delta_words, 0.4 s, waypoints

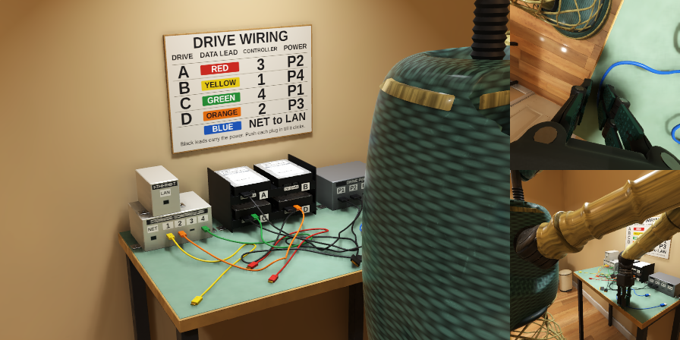R 382 592 1318, 21 97 -9, -52 19 83, 22. Base. Camera 619, -1 30 95, 100 3 0

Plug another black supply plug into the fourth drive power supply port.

R up 12
